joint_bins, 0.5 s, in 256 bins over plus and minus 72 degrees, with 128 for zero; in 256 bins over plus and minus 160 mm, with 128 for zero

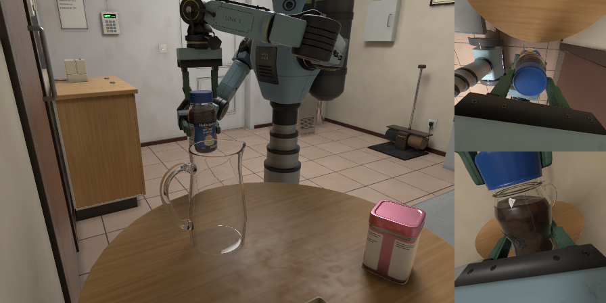R joints 40 -8 -47 73 -101 36 -52, 479 245 157, 19 97 -11, 98 -20 0, 73. L joints 99 44 -83 92 97 -103 -50, 479 240 259, 0 1 -100, 99 -16 0, 64. Torso joints 204. Camera 810 1027 402, -43 -83 -34, -89 46 -1

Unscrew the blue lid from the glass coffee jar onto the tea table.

128 128 128 128 128 128 128 144 130 128 125 127 129 129 227 123 128
